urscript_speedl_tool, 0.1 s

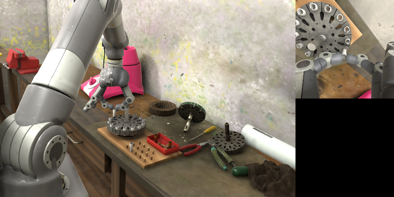R -108 521 1251, 0 100 0, -98 0 19, 5, tips 0 -17 159, 30 106 172, 0 12 160, -30 96 176. Camera 611, 2 35 94, 100 -5 0

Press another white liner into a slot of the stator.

speedl(in_tool([-0.001, -0.002, 0.015, 0.00, 0.00, 0.00]), a=5)
rq_move(255)
set_thumb([0.000, 0.000, 0.000])
set_index([0.000, 0.000, 0.000])
set_middle([0.000, 0.000, 0.000])
set_ring([0.000, 0.000, 0.000])
